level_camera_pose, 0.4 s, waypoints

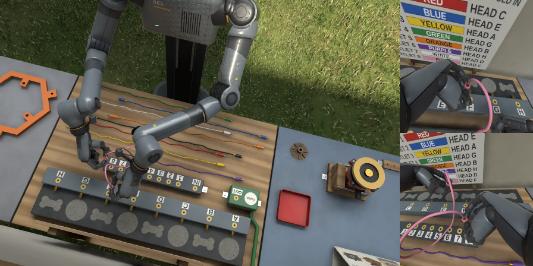R -253 1100 324, 66 74 -12, -36 17 -92, 1, tips 16 34 107, 25 57 110, 6 45 63, -14 43 56. L -214 1073 212, -69 73 6, -10 -18 98, 1, tips 16 -33 107, 25 -57 109, 6 -45 63, -14 -43 56. Base. Camera 1236, 8 92 37, 100 -9 0
R437775331566574488464517408001t500500500i500500500m500500500r500500500 L447768303431573506490482598001t500500500i500500500m500500500r500500500 B500500500

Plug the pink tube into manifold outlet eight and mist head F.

R438783330568573487464517408000t503508496i499491494 L442775301431572506490483598001t504484492i499516489r500500499
